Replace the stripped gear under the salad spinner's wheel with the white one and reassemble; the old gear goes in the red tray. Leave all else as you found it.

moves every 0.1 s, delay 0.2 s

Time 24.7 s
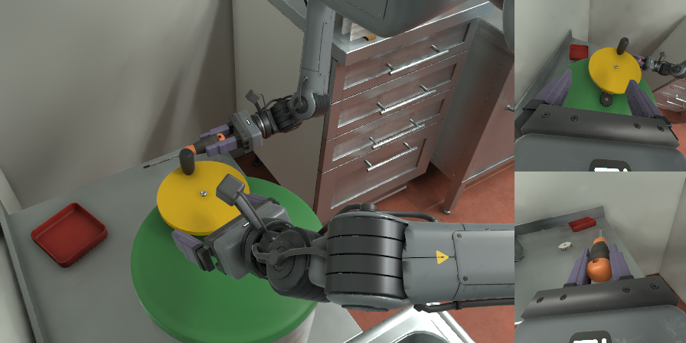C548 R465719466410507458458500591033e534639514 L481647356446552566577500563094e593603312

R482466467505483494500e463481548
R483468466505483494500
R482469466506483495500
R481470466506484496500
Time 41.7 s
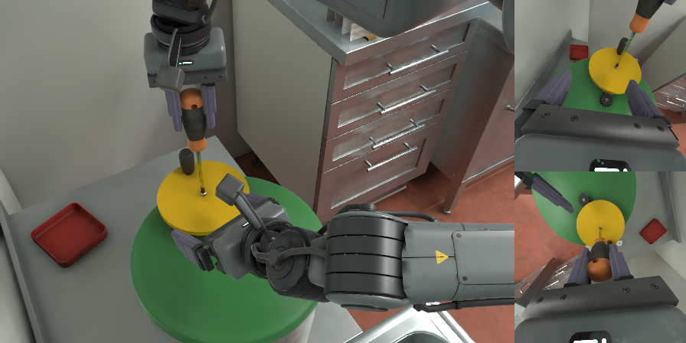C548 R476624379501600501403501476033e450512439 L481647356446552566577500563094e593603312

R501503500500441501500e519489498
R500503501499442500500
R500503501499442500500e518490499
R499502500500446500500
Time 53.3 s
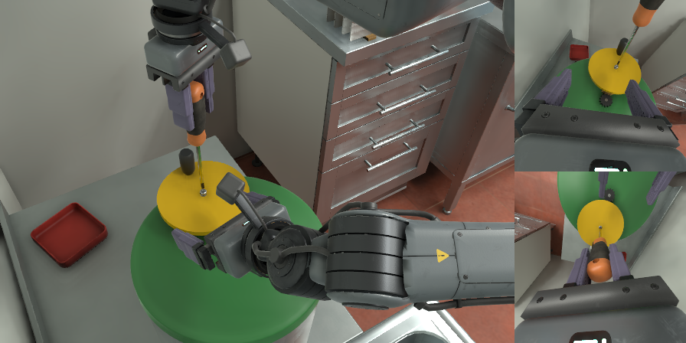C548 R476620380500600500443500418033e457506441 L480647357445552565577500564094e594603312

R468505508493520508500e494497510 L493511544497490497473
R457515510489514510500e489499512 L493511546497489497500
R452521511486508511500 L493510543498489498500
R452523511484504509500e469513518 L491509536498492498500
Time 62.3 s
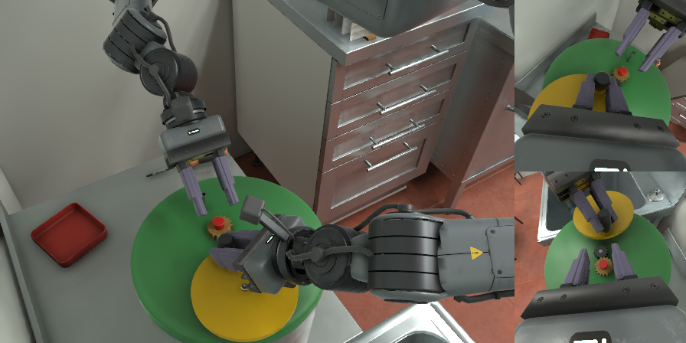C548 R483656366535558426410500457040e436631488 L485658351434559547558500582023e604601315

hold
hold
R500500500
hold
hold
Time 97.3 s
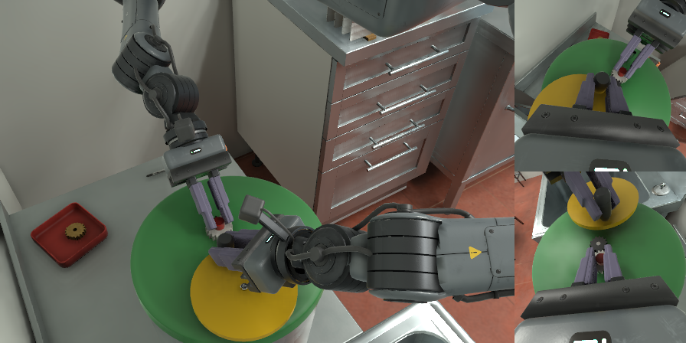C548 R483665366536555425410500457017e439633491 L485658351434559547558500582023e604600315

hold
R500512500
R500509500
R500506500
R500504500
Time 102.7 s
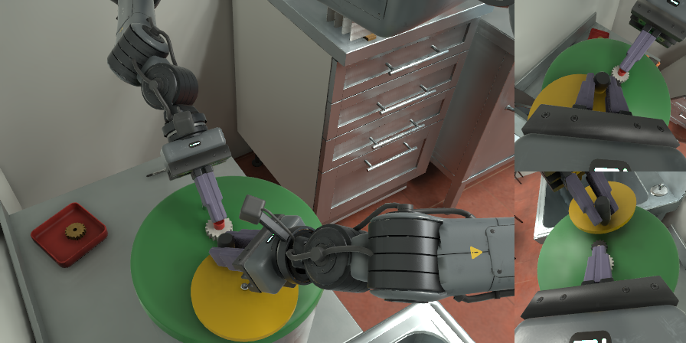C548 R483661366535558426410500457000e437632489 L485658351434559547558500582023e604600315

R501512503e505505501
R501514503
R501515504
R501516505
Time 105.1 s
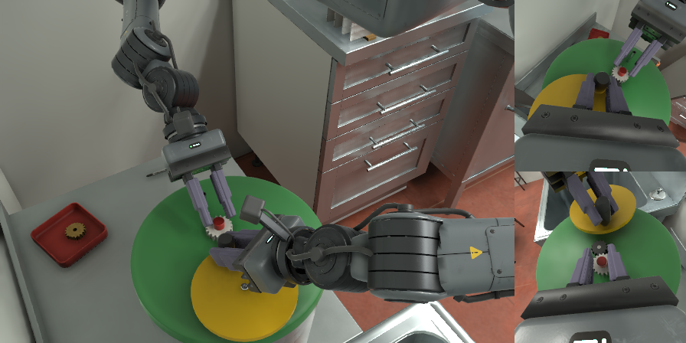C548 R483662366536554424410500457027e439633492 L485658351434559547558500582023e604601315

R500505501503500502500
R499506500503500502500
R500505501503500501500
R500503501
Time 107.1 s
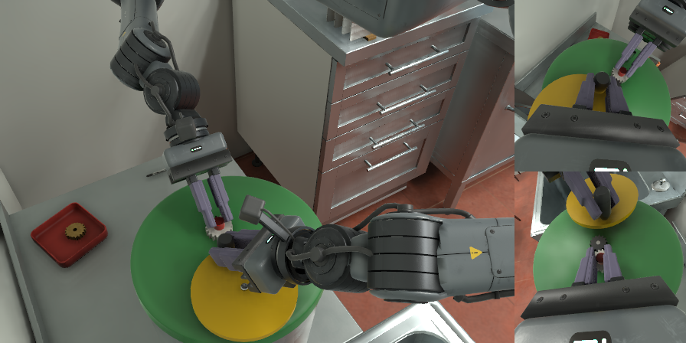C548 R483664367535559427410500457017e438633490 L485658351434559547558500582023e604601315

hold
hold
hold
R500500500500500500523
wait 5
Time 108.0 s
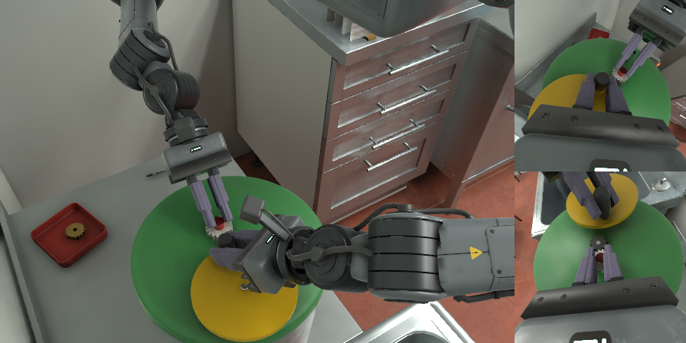C548 R483664367535559427410501457018e438633490 L485658351434559547558500582023e604601315

R500499500
R500493500
R500487500499500500540
R498484502499500501540
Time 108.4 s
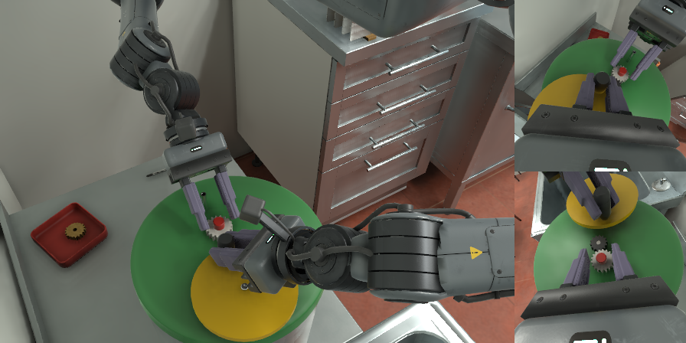C548 R483664367535559427410500457040e438633489 L485658351434559547558500582023e604601315

R494486507500502501540
R482491521499506500540
R471498535498509500540
R466502542498511501533
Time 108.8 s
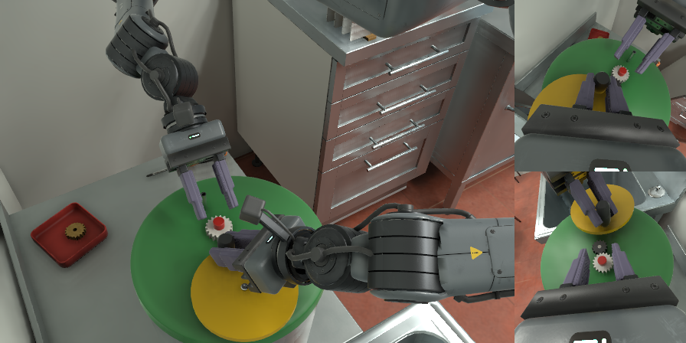C548 R482658368533559426409499458047e436631490 L485658351434559547558500582023e604601315

R466505542498512501500
R468509541497513501500
R470513542497514500500
R474519542497516500500
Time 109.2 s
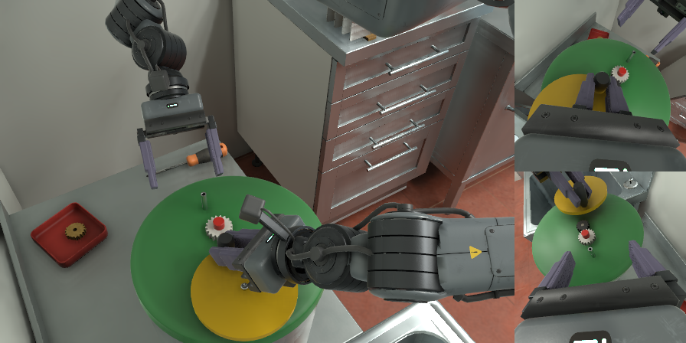C548 R468658385520557420404497474094e436623515 L485658351434559547558500582023e604601315

R479524540497517501500
R485529537497518501500
R490532534497519501500 L500497499
R494534531497519501500 L500488500
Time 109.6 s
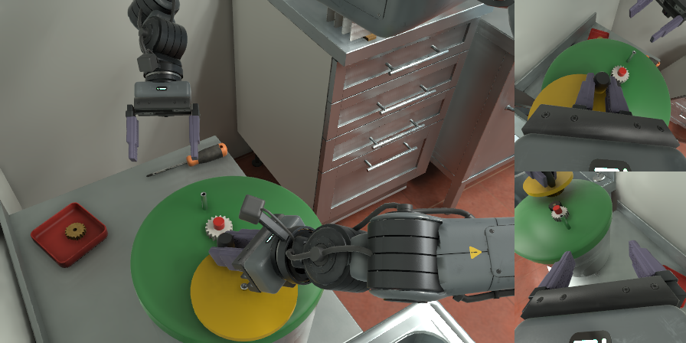C548 R456666404500553415400496497094e443612536 L485658351434559547558500582023e604601315

R498534530498519501500 L500478502
R502533531498519500500 L496476510
R504531532498519500500 L491479521
R505530533498519501500 L486484533
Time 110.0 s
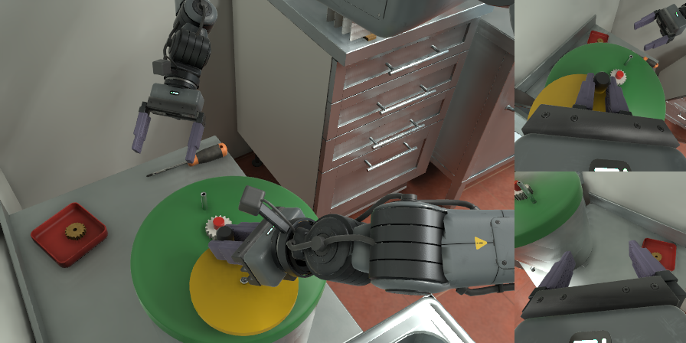C548 R452680419476550417403495525094e455614544 L485652352434559546558500582023e605598314

R507528533498519501500 L483489541
R510525534498519501500 L482493544
R511524535498520501500 L483495543
R513523536498519500500 L484497540
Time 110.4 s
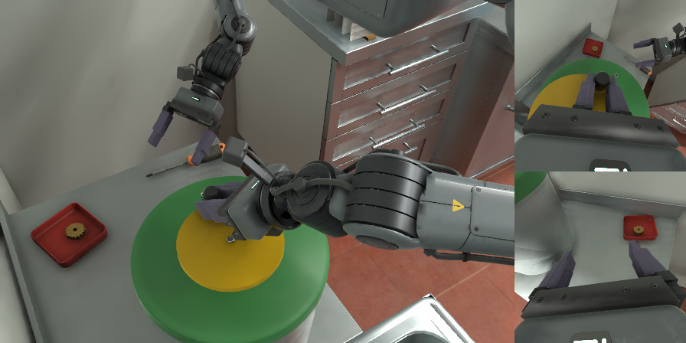C548 R454694434452547426415496552094e470621546 L479645365434559547558500582023e597605314

R515521536498519500500 L486500536
R515520537498519501500 L488502533
R515519537498518501500 L489502528
R513517533499516500500 L492503520
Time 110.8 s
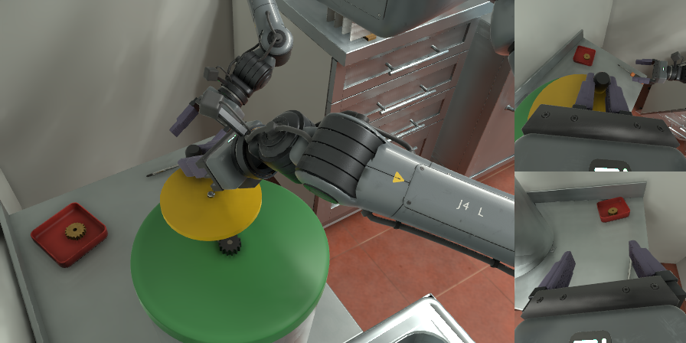C548 R460704450432544441433497575094e489627546 L472644383434559547558500582023e583616317

R511514527499514500500 L495504513
R509511520499511501500e529503492 L497504505
R506507513500507501500e525500495 L500505501
R503504506500503500500e514499498
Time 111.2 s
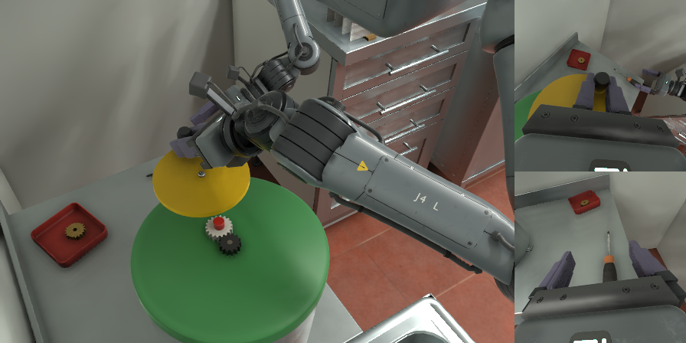C548 R466711465420543459454499589094e504630543 L468646393434559547558500582023e575622320

R500501502
hold
hold
L500500499
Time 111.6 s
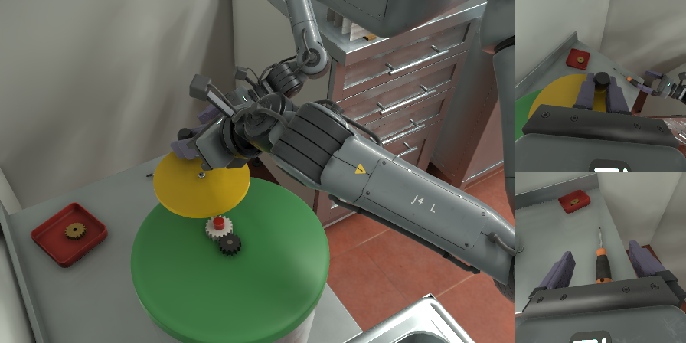C548 R468713469417542464459499591094e511630541 L468647393434559547558500582023e575623321

L500503499
L500505500
L500504500
L500503500
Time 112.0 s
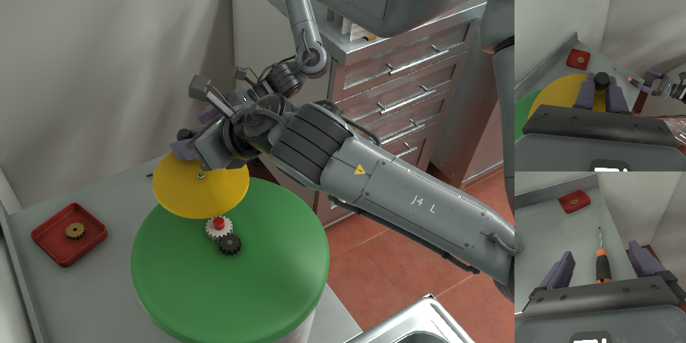C548 R468713469417542464459499591094e511630541 L468648393434559547558500582023e575623321

L500502500
L500502500
L500502500
L500502500
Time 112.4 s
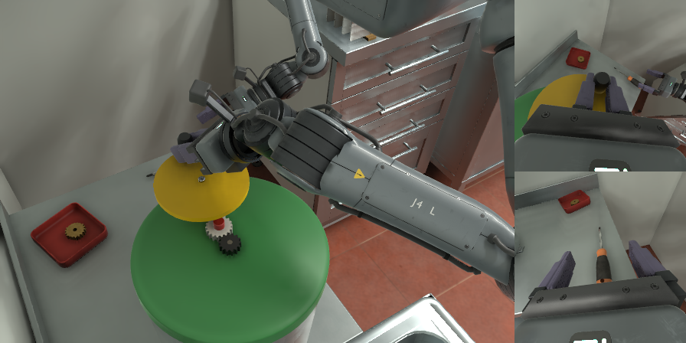C548 R468713469417542464459499591094e511630541 L468649393434559547558500582023e576624321

L500502500
L500504500
L500505500
L500505500
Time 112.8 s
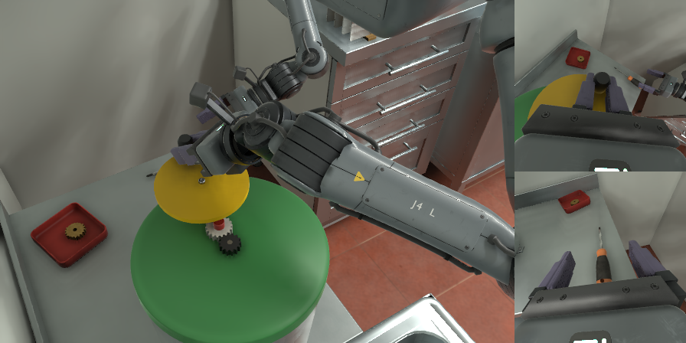C548 R468713469417542464459499591094e511630541 L468650393434559547558500582023e576624322

L500505499
L500505499
L500505500
L500505500
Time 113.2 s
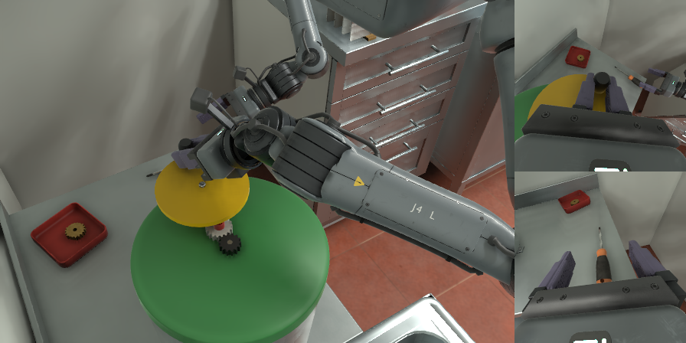C548 R468713469417542464459499591094e511630541 L468653393434559547558500582023e577625323

L500504500
L500503500
L500502500
L500502500
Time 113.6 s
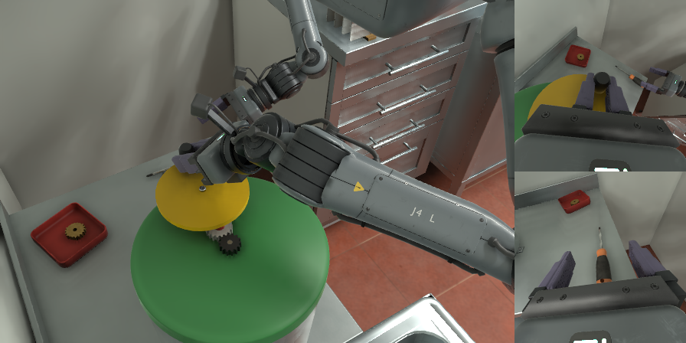C548 R468713469417542464459499591094e511630541 L468655393434559547558500582023e578626323

L500502500
L500502500
L500502500
L500502500
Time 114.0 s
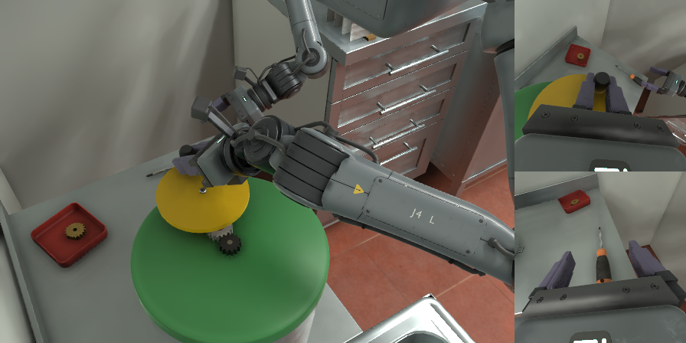C548 R468713469417542464459499591094e511630541 L468656393434559547558500582023e578626324

L500503500
L500503500
hold
hold
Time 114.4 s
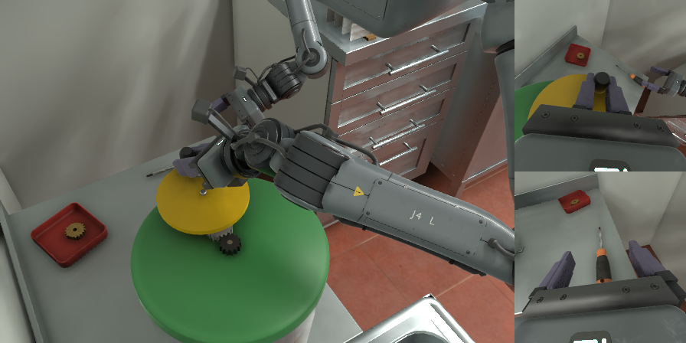C548 R468713469417542464459499591094e511630541 L468657393434559547558500582023e579627324

R499505499498501504466 L500500500500500500523
R498511499495501510500
R499514497494500513500e521519469 L503496497
R498515498494500515500e527520459 L507491495500501500540
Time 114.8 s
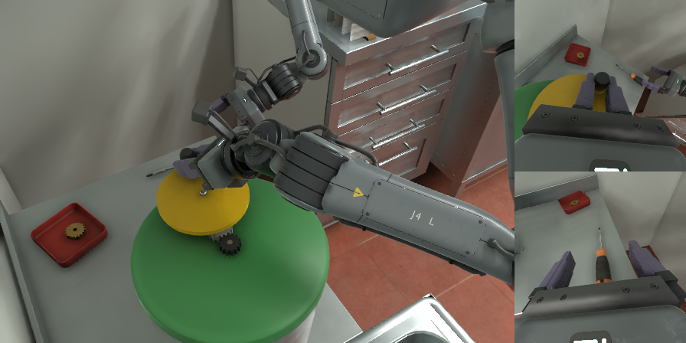C548 R467714469416539464460499592094e512631540 L468658393434559546558500582023e579627324

R499517498494500514500e527521451 L511486492500500500537
R499518497494500512500e521521444 L513483489500500500540
R499517498496500509500e513519445 L512484487500501500533
R498517498498500506500e506515451 L510487484500502500500
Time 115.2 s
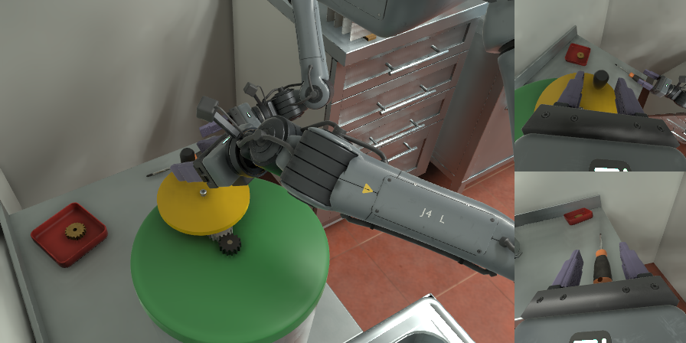C548 R466721468409516461460499592060e523640522 L471654391434559547558500582062e581624322

R498515499e501510464 L509491474501505501500
R499512499e498505478 L508495464503509502500
R499507500 L507497462503510503500
L506498464502509503500
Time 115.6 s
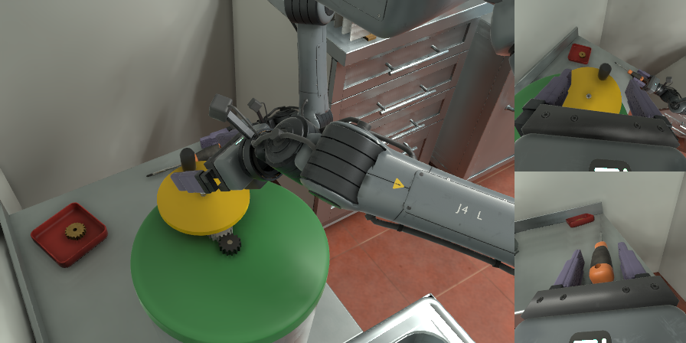C548 R466728467408505460460500592060e526647501 L476648383436559550561500579094e588615317

L506499469502507502500
L505499473502506502500
L504499477501506501500
L503499481501505501500
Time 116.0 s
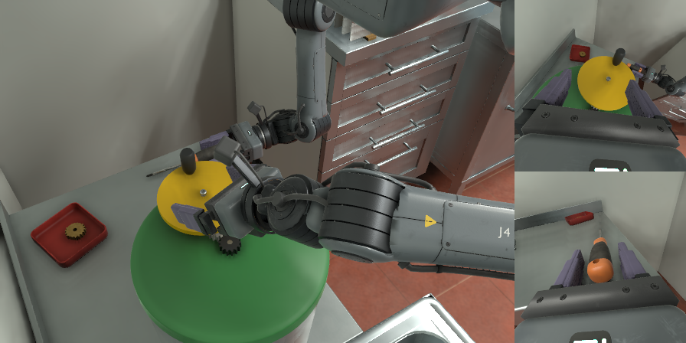C548 R465730467408506460460499592060e526648498 L479647367441554560571500570094e594607314

L502499486501503501500
L502500490501502500500
L501500495
hold
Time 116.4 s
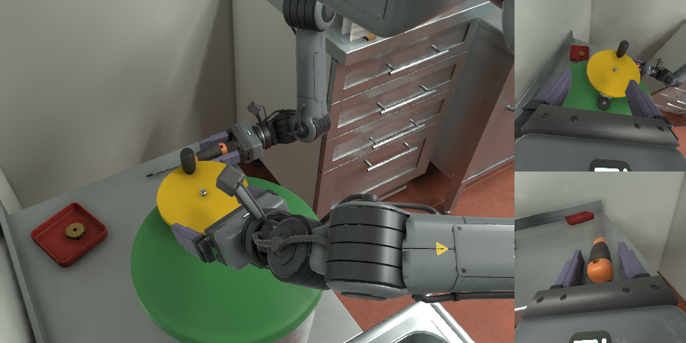C548 R465730467408506460460499592060e526648498 L480646358445552565576500565094e594604313

L500500500
hold
R500500500500500500460
R500500500500500500460
R500500500500500500460
hold
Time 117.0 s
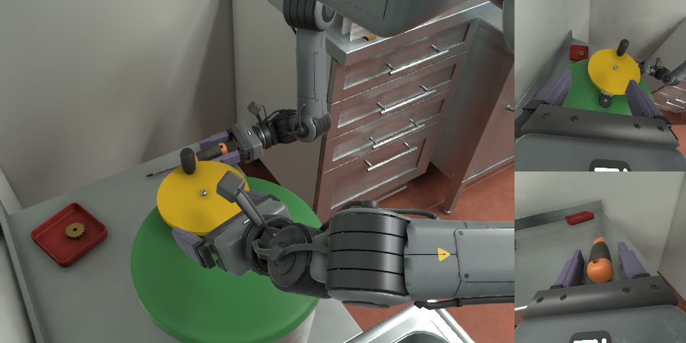C548 R465730467408506460460499592060e526648498 L481646357445551566577499564094e594604312

R500500500500500500460
R500500500500500500460
hold
hold
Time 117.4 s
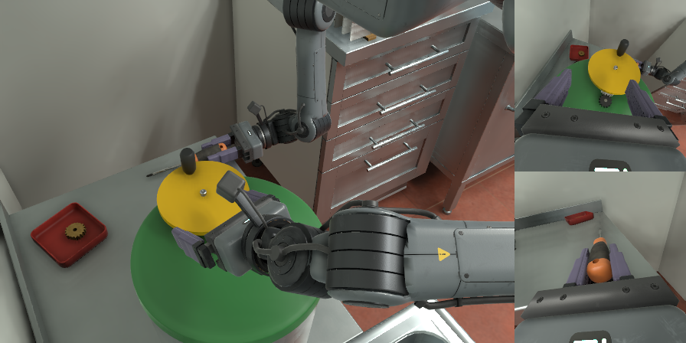C548 R465730467408506460460499592033e526648498 L481646357445551566577499564094e594604312

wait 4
R500494500
R500487500
R500480501e507488535
R497474498500499500500e504484543
R491470488502495498500e488481554
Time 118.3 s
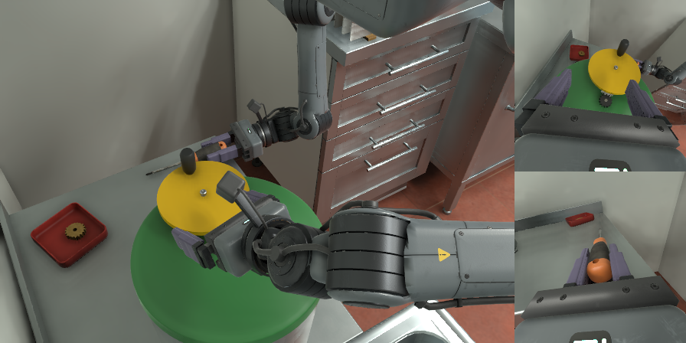C548 R465727467408506460460499592033e526646503 L481646357445551566577499564094e594604312

R485468478504490495500e468481560
R480468472505486493500e454481557
R479470469506485493500e449481547
R479471468506485493500
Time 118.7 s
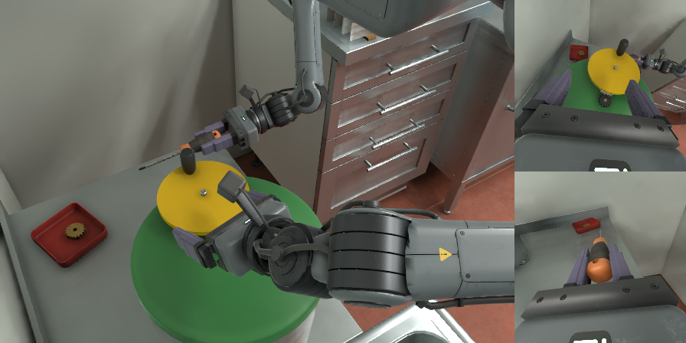C548 R462715462412512454454498589033e521638526 L481646357445551566577499564094e594603312

R479471467506484493500
R478472467507484494500
R478472468508485495500
R479472468508485495500
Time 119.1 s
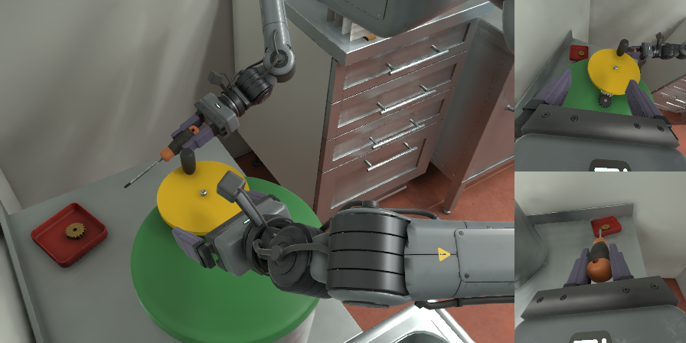C548 R453702448427527437434496575033e498630544 L481646357445551566577499564094e594604312

R480472467508485495500
R481471466508485495500
R483469465509485495500
R485468464509486495500
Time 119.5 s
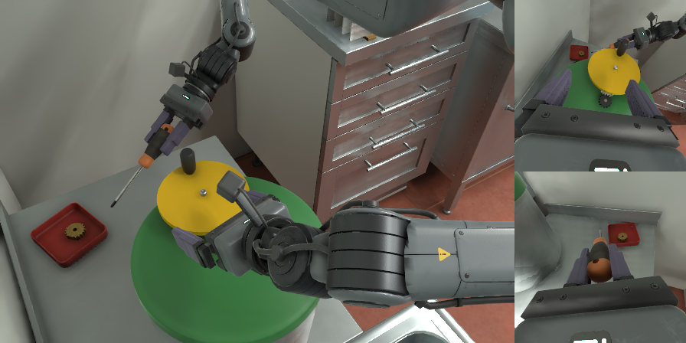C548 R444690433446542427418494557033e476622548 L481646357445551566577499564094e594604312

R486468464509488496500
R489468464509489496500
R492468464509490496500
R494470466508492497500
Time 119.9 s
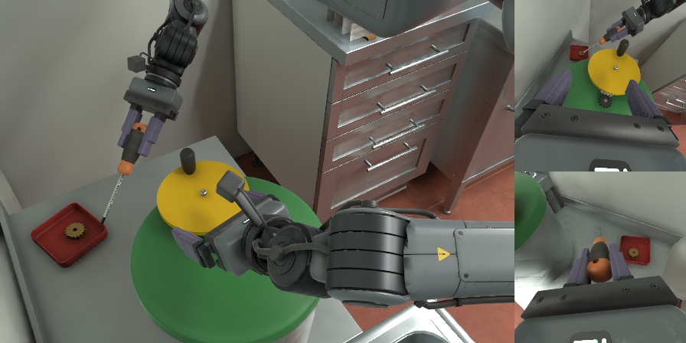C548 R437676417465556425408493538033e456616544 L481646357445551566577499564094e594604312

R497471467507494497500
R500472468507495497500
R501472468508496497500
R503471468508498497500
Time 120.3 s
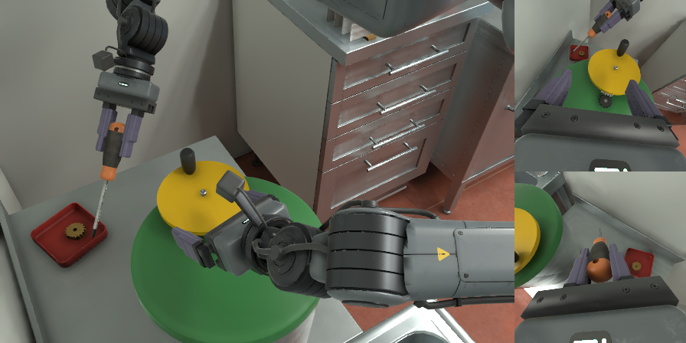C548 R435662402477567429403493525033e443619530 L481646357445551566577499564094e594604312

R506471468508499497500
R508474472508501497500e469485429
R508477477507502497500e468465441
R509480483507502497500e467448455
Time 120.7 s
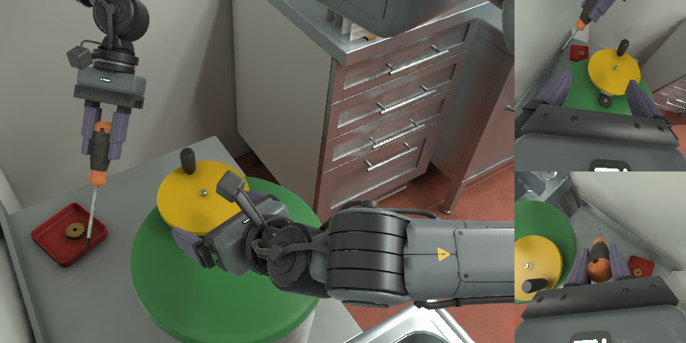C548 R436649388482575436402494521033e429622500 L481646357445551566577499564094e594604312

R508483487506503498500e471439463
R508484488506504498500e478439466
R511482489507505497500e485435464
R513480490508507497500e494431459
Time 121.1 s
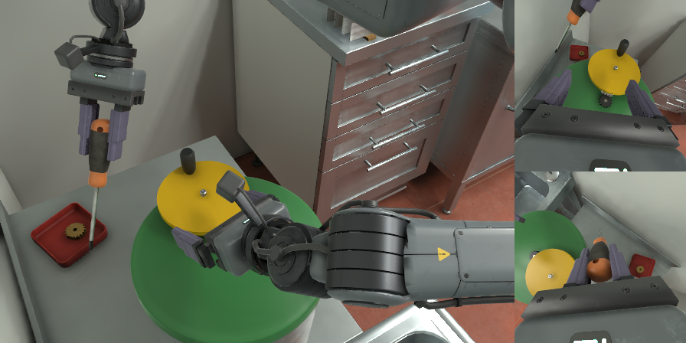C548 R439640380482582445403495524033e416601478 L481646357445551566577500564094e594604312

R514480491508509497500e501433460
R517480493509511496500e511436459
R520479496510512495500e517438463
R522480500510514495500e521446467
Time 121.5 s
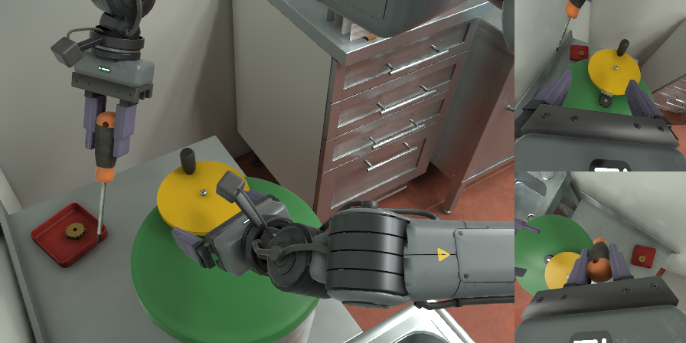C548 R445632375481588457406496534033e413572461 L481647357445551566577499564094e594604312

R523483503510515495500e522457472
R524486504509514494500e522462479
R524487505508514493500e521465485
R524487506508515492500e520469489
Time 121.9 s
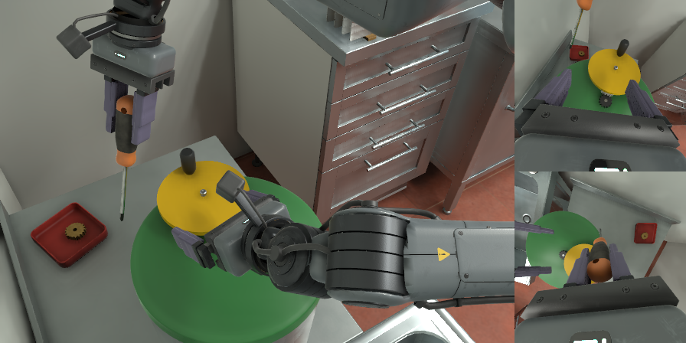C548 R455624375481595476415496552033e421548446 L481646357445551566577499564094e594604312

R525488505507515492500e519473491
R524489505506514492500e516479494
R522491505505513492500e512485496
R520495504504511493500e509488498
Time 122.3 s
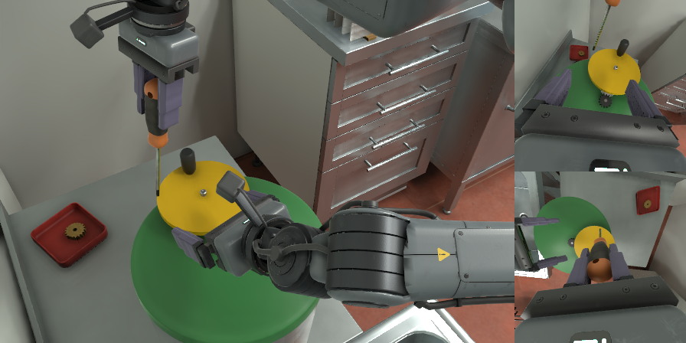C548 R466618378488599491429498570033e431534440 L481646357445551566577499564094e594604312

R517498503503510494500e508490499
R511503502502506496500e505494499
R505508501501502498500e502498499
R502511500500501499500e502499498
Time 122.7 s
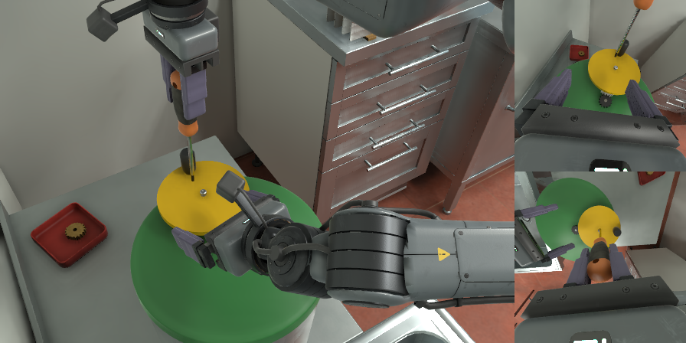C548 R475616380498600499443499582033e435528439 L481646357445551566577499564094e594604312

R500512500e502499498
R500508500e501500499
hold
hold
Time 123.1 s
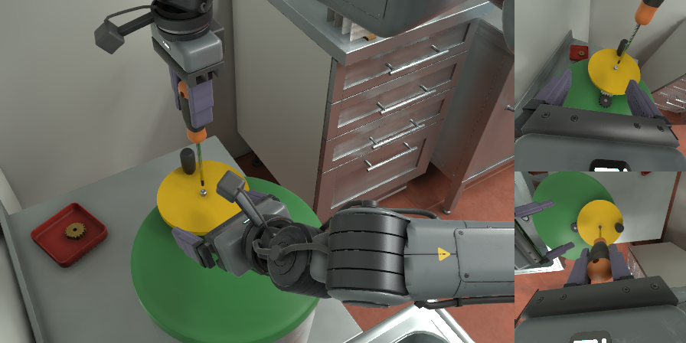C548 R476620380500600500445500583033e436527438 L481646357445551566577499564094e594604312

hold
R500502500
R499504500
R499506499
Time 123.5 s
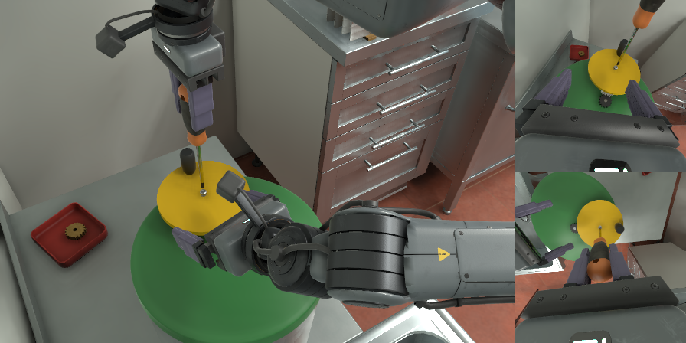C548 R476621380500600500445500583033e436527438 L481646357445551566577499564094e594604312

R500507499500504500500
R500505500500522500500
R500504500500542500500
R500504500500551500500e500501499
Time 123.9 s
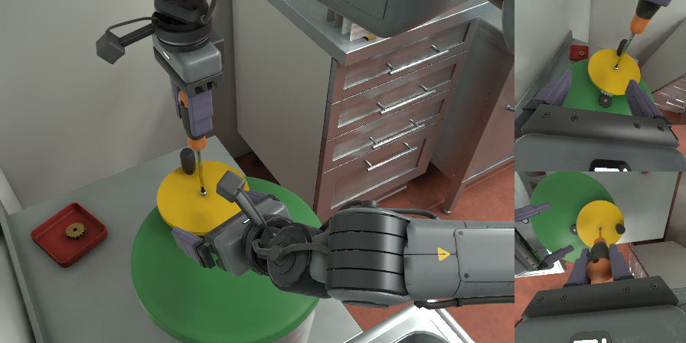C548 R476623380500600500451500587033e436529437 L481646357445551566577500564094e594604312

R500504500500553500500e501498500
R500504500500553500500e497506499
R501504500500553501500e499502499
R501504501499553501500e500500500
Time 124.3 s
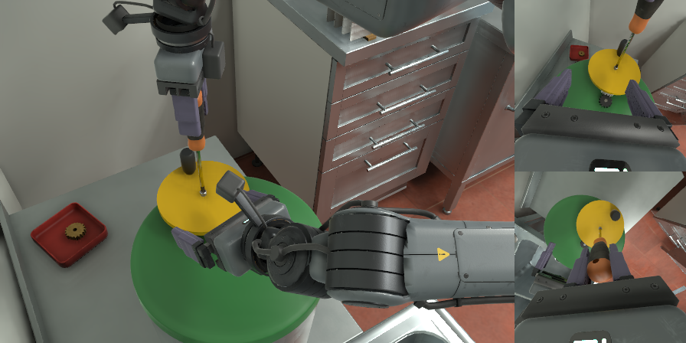C548 R476623379500600501525499597033e435530437 L481646357445551566577499564094e594604312

R500504501499553500500e498503500
R499504499500553500500e499501500
R500504499500550500500e500502499
R501504501499531501500
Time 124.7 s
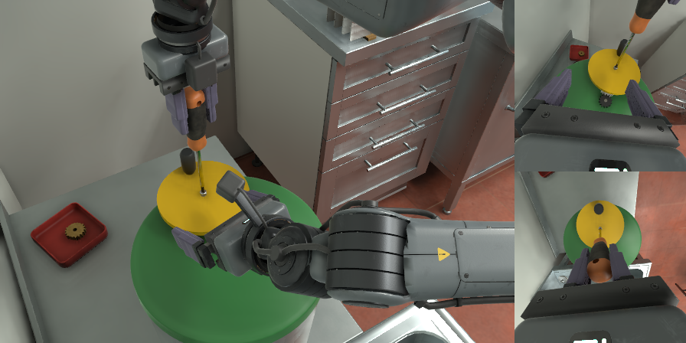C548 R476623379500600500587500549033e435531437 L481646357445551566577499564094e594604312

hold
R500504501499502500500
hold
hold
